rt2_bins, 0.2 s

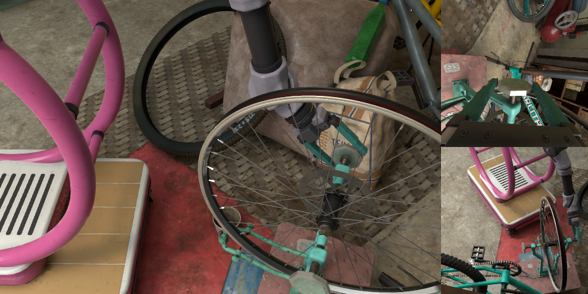R 920 -20 486, 73 -22 -64, 60 -24 76, 80. Camera 637 -709 1203, -1 71 -71, 100 1 0

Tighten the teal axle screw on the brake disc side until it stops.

0 127 128 128 142 165 129 0
